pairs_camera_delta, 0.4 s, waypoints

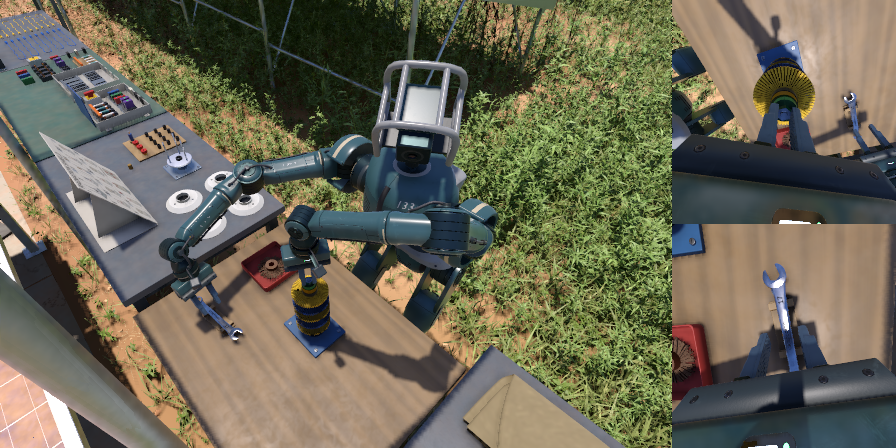R -372 240 1137, 30 81 50, -63 56 -53, 38. L -70 140 983, 2 69 73, -98 17 -14, 16. Base. Camera 1836, -2 -70 -72

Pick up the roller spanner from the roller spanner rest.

R: position x=+11 y=+26 z=+12 | L: rotation rx=+0.8 ry=+30.2 rz=+32.3 grip=-7 | base forward=+0 left=+0 turn_left=+0.0
